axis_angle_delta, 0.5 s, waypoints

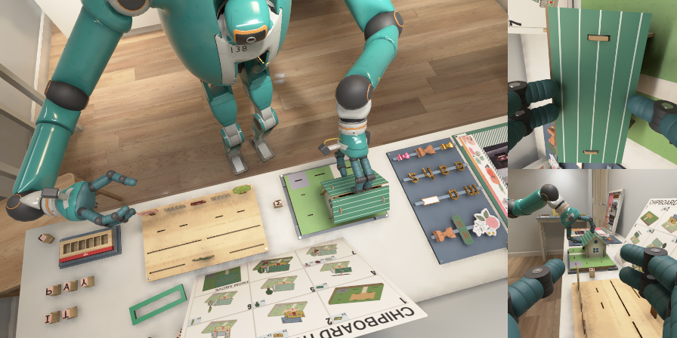R 396 -448 1005, 41 91 6, 91 -41 5, 48, tips 0 -33 145, 12 32 146, -12 32 147. L 591 49 903, 61 -15 -78, -76 19 -62, 57, tips 0 38 137, 12 -36 136, -12 -36 136. Base. Camera 657 -251 1524, -33 14 -93, 47 88 -3

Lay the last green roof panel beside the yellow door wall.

right gripper: 3.2; thumb: 0.0 1.0 0.0; index: 0.0 -1.0 0.0; middle: 0.0 -1.0 0.0
left position: 0.0 0.0 -0.1; gripper: 4.3; thumb: 0.0 -0.3 -0.1; index: 0.0 0.2 0.0; middle: 0.0 0.2 0.0
base: 0.0 0.0 0.0
